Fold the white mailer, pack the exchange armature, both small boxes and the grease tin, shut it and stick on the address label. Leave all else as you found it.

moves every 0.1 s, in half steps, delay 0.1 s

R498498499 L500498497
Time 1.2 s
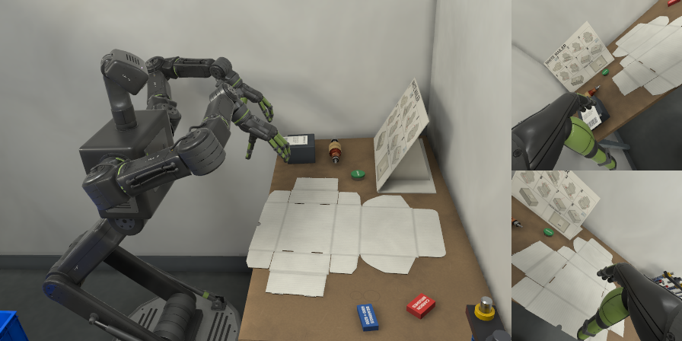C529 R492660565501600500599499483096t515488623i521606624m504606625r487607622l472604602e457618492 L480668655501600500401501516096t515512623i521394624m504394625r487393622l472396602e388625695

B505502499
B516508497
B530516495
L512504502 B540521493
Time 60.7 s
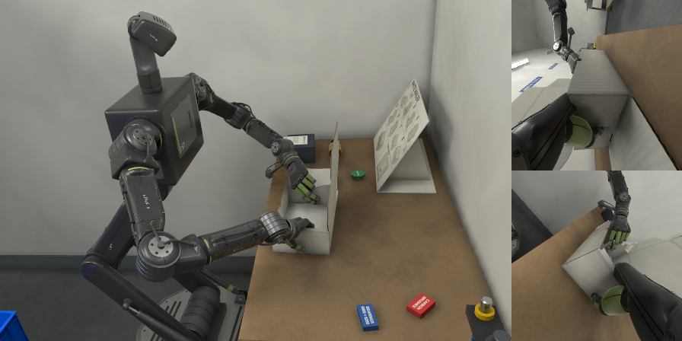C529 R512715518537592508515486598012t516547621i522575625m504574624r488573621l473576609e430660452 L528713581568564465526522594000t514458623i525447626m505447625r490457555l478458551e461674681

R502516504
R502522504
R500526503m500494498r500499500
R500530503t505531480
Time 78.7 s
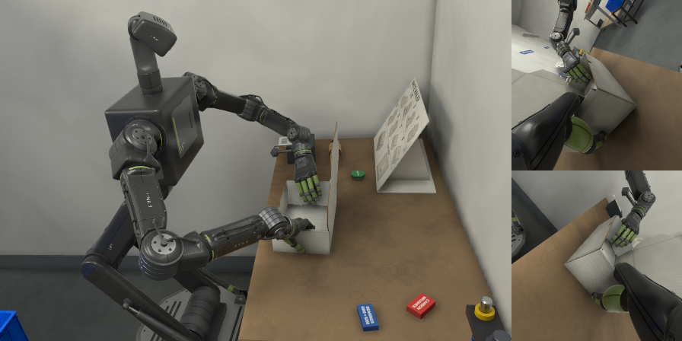C529 R512716518536593500517493598006t515550623i520570625m504570624r487569622l473570609e432659452 L524714584531592476525517595027t516470623i521428625m504428625r488425621l472429609e474666678

L505502504t500490497i499514497m500503499r500502500
Lt500489497m500504499r500502500l500501500
Lt501488497i499515497r500502500l500502500
Lt501487496i499515496m500504499r500503500
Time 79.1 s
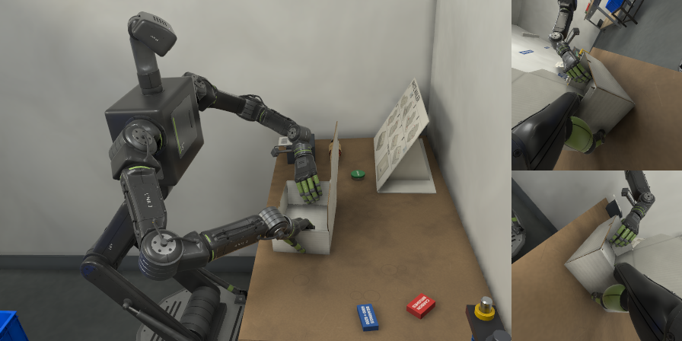C529 R512716518536593500517493598006t514550623i521570625m504570625r487570622l473570609e432659452 L524714584531592476525517595022t516467622i521430625m504430624r488427621l472431609e474666678

Lt501486496i499515496
Lt501485495i499516495m500504499r500503500l500501500
Rt500512495 Lt502484495i499516495m500504499r500503499
L503498500t502483494i499517495m500505499r500503499l500501500
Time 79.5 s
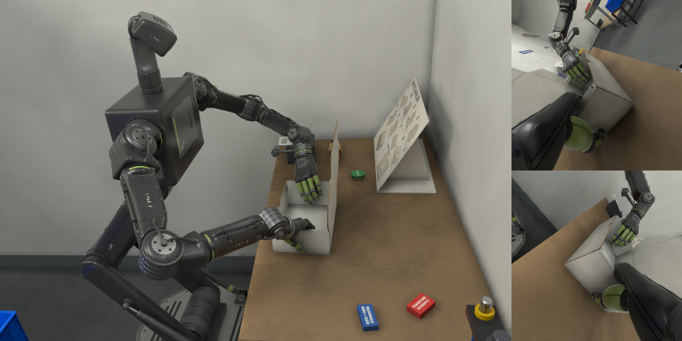C529 R512716518536593500517493598006t514550623i521570625m504570625r487570622l473570609e432659452 L524715585531592476525516595019t515466622i521432625m504432624r488430621l472433609e474666678

Rr501498499 Lt502482494i499517495r500503500l500501500
Lt502481493i499518494m501505499l500502500
L506498499503498500500t503480492m501505498r500502500
L507500501506498499500t503479492i500519494m500506499r500503500l501502500
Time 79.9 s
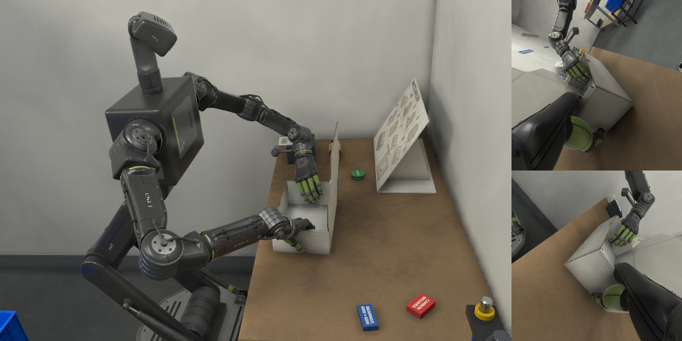C529 R512716518536593500517493598006t514550623i521570625m504570625r488570622l473570609e432659452 L525715585531592476525516595015t515465622i521434625m504434624r488434621l472434609e474666678

L506498502507498498500
L503498505508496499500t503479491i499519493m500507498r500503499
L502498504508496499500t503478491i498520493m500507498r500504499l500502500
L502498501508496499500t503478490i499521492m500508497r500504499l500503500
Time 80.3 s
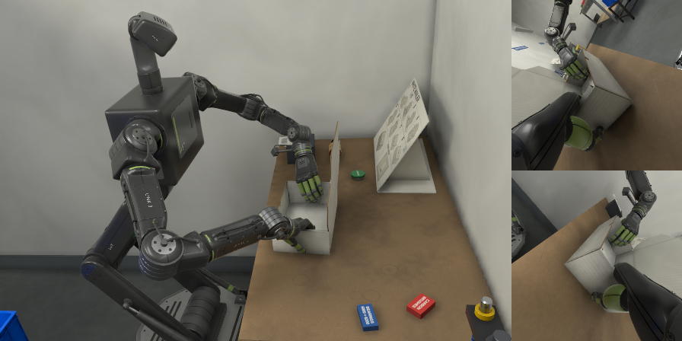C529 R512716518536593500517493598006t514550623i521570625m504570625r488570622l473570609e432659452 L525715586533593482523511597008t515460621i521437625m504436624r488436621l473436609e475665678

L503498500
L503498500501498498500t505477489i499520491m501508497r500504499l500503499
hold
Lt505474487i498521491l500503499
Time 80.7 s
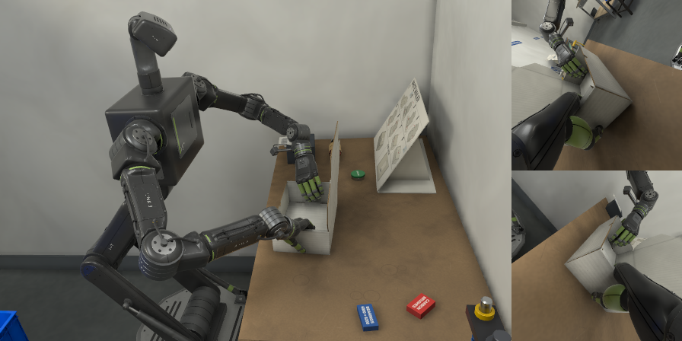C529 R512716518536593500517493598006t514550623i521570625m504570625r488570622l473570609e432659452 L526715586534593486522507597004t515459621i522441624m504439623r488438621l473438609e476665678

L502500501500500500500
Lt505472486i499522490m500509497r501504499
L500500500t504473487i496520492
L500506500t503480492i499516494m500507498r500503499l501502500
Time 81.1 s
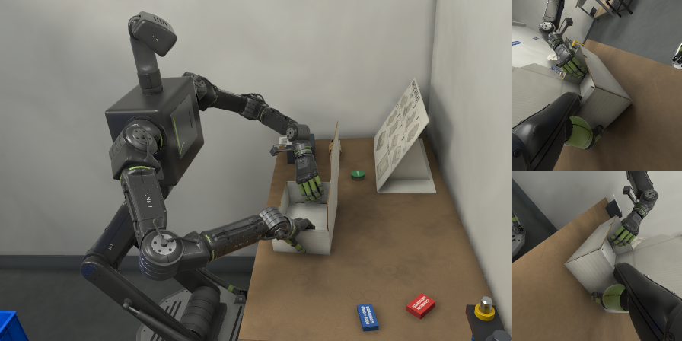C529 R512716518536593500517493598006t514550623i521570625m504570625r488570622l473570609e432659452 L526715586534593486522506597003t515458622i521441625m505440624r488439621l473438609e476665677

L501514498t504485494i504513495m500505498
L501520498t503488495i502512496m500504498
L500528500t502490497i500510497m500503499r500501500l500501500
L499532502t502490497i499510497m500501500
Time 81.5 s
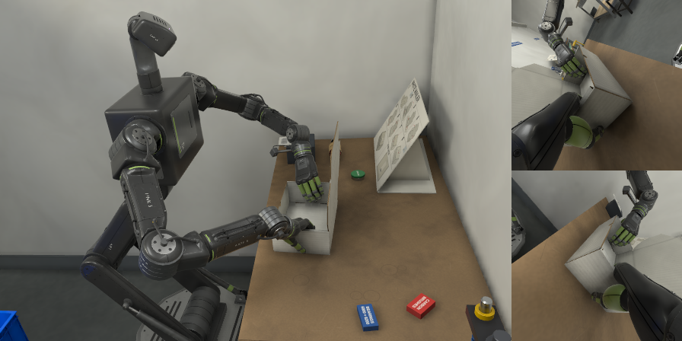C529 R512716518536593500518494598006t514550623i521570625m504570625r488570622l473570609e432659452 L526715586535593485522507597004t515460622i521442624m504440624r488440620l473439609e476665677

L499530502t502491497i500509497l499500500
L499530504t502488495i500505498
L499534504t502488496m500499500
L499536504i500504499l500501500
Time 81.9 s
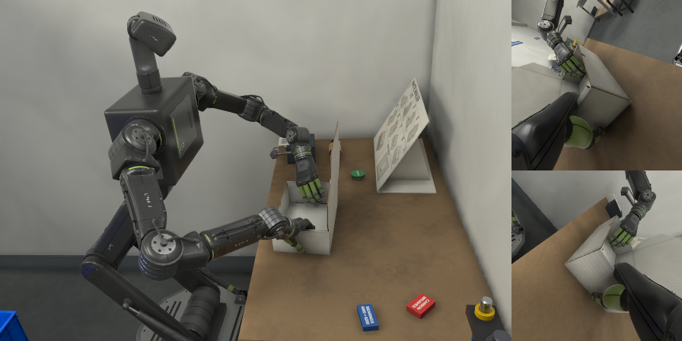C529 R512716518536593500518494598006t514550623i521570625m504570625r488570622l473570609e432659452 L526717585535593485521507597005t515462623i521443624m504441624r488440621l473439609e476666677

Lt502489496
Rt501512495i499497499r500499500
hold
Li500503499
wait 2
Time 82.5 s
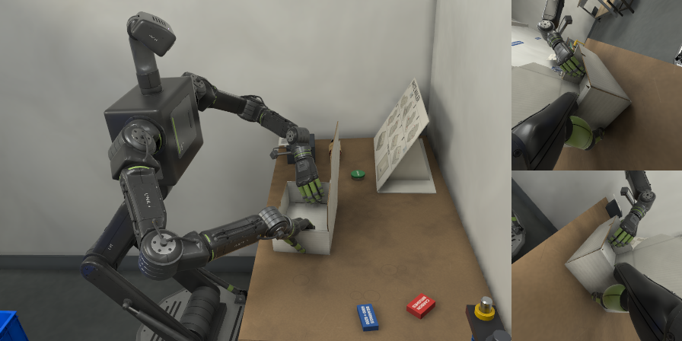C529 R512716518536593500518494598006t514550623i520570625m504570625r488570622l473570609e432659452 L526717585534593485521508597006t515463623i521444623m504440624r488440621l473440609e476666677

hold
L499522507500504503500
L499512507495504503500
L499508507489506504500
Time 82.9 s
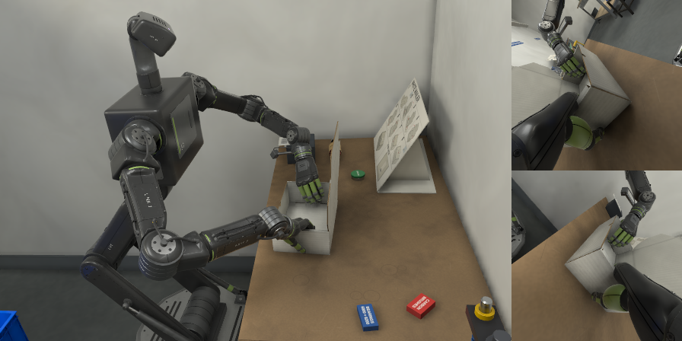C529 R512716518536593500518493598006t514550623i520570625m504570625r488570622l473570609e432659452 L526717585533593484522508597006t515463623i521443624m504440624r488440621l473440609e476666677

L501508508485508503500t502489497
L501514508487506503500
L501520508492504501500i500503499
L500526510
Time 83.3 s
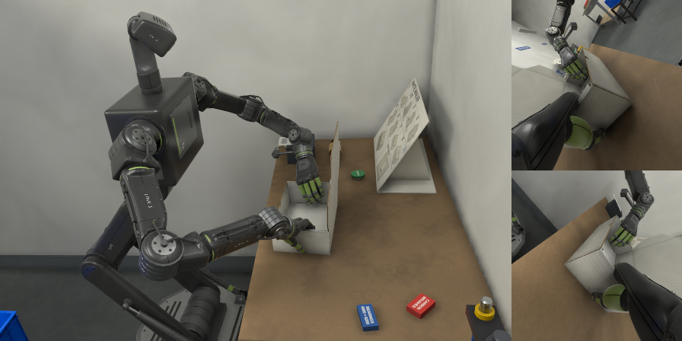C529 R512716518536593500518493598006t514550623i520570625m504571625r488570622l473570609e432659452 L526716585532592478523514596008t515465624i521443624m504440624r488440621l473440609e475666677

L500530510
L500532510494506501500
L501534511
hold
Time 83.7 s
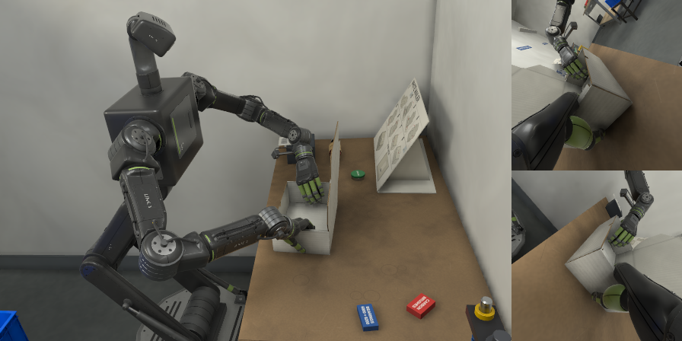C529 R512716518536593500518494598006t514550623i520570625m504571625r488570622l473571609e432659452 L526717585532592478523514596009t515465624i521443624m504440624r488440621l473440609e474667677

hold
hold
L500536510
L499540507
L499542507
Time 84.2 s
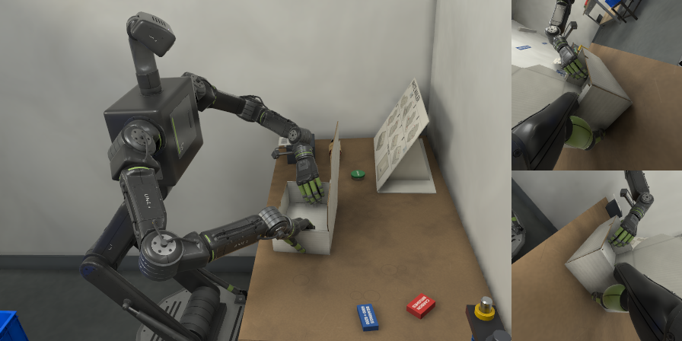C529 R512716518536593500518494598006t514550623i520570625m504571625r488570622l473571609e433659452 L526717585532592479523514596008t515465624i521443624m504440624r488440621l473440609e475667677

L499542507
L498542509
hold
hold
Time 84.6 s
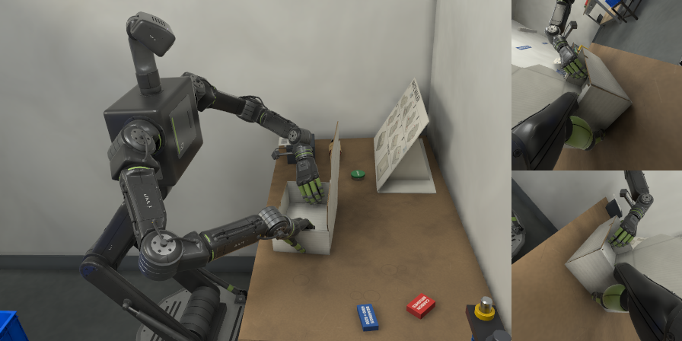C529 R512716518536593500518494598006t514550623i520570625m504571625r488570622l473571609e433659452 L526717584532592479523515596009t514466624i521444623m504440624r488440621l473440609e475667677

hold
hold
Rt502512494i501497499r500498500 L498528509t503476490i499508497m500503499r500501500l500501500e490506502
L498514509492508501500t505463481i499515494m500507497r500503499l500502500e492502506
L499502507489508501500t506461479i499516493m500507497
